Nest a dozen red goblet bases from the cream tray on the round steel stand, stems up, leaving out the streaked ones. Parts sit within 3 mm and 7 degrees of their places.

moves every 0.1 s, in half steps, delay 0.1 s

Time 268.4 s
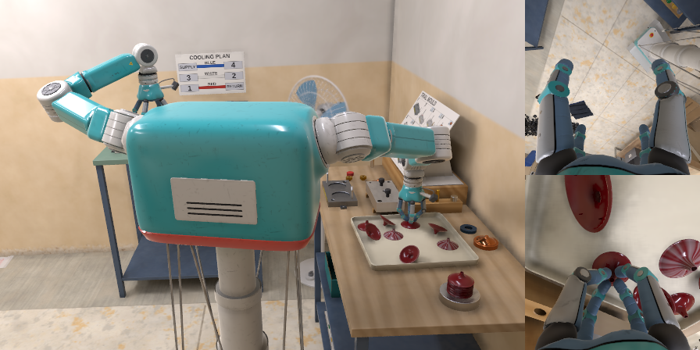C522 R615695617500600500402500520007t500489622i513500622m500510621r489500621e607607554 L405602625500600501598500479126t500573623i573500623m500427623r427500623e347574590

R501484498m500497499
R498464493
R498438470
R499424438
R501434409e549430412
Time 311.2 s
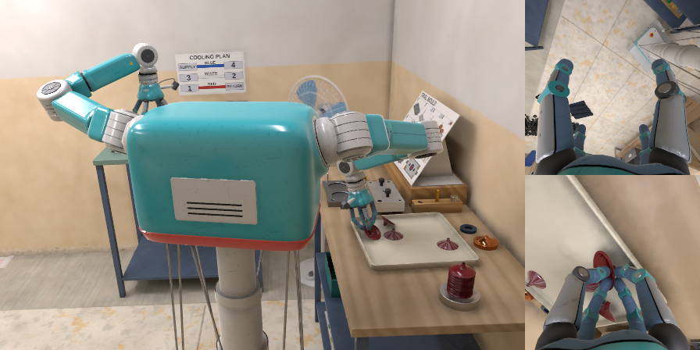C522 R574691601522596482490520597010t500486623i512500624m500509624r490500624e602605560 L405602626500600501598500479126t500573623i573500623m500427623r427500623e347574590

R501494498501496504500t500510496i485500492m500488492r513500492
R501488498502490513500t500511494i483500490m500484490r517500490
R501478496502484524500m500485491
R503470491503476537500
R509470482506470547500m500486492
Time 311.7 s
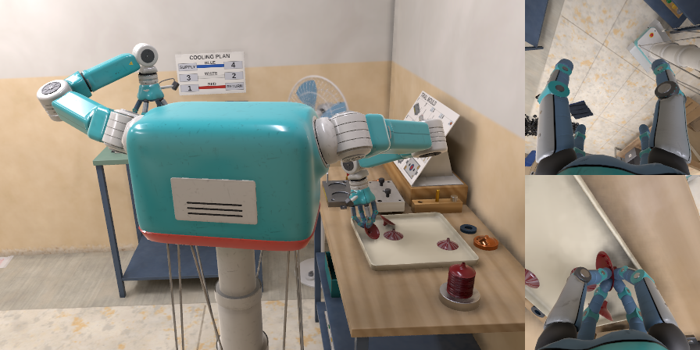C522 R574688601511598485479517596006t500489622i509500623m500508622r492500623e608602554 L405602626500600501598500479126t500573623i573500623m500427623r427500623e347574590

R511476470507466551500
R512484460507466551500
R516490450507466551500
R519494443507466551500
R520496439507466551500
